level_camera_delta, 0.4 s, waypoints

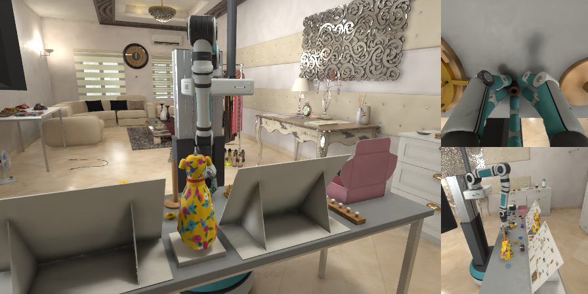R -66 475 1036, 0 100 0, -85 0 52, 28, tips 0 -22 146, 21 -7 147, 13 18 147, -13 18 147, -20 -6 147. Base. Camera 493, 0 24 97, 100 -1 0

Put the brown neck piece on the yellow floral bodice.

R500500500500500500475t500506501i493502500m494493500r504493500l507502500 B500500500
